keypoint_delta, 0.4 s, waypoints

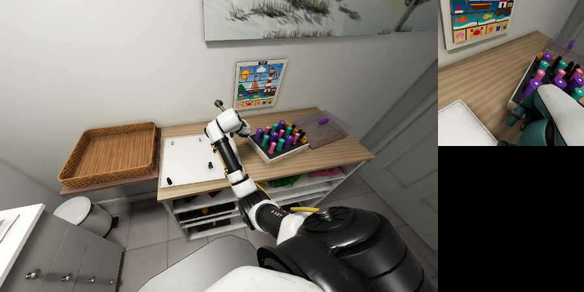R 84 516 570, -19 94 29, 84 0 55, 12, tips 15 28 125, 15 66 125, 7 44 74, -10 40 66, -21 39 60. Base. Head -29 46. Camera 641, 0 73 69, 100 0 0

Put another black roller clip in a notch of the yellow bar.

R416528476503500499494500496t500500500i500500500m500500500r500500500l500500500
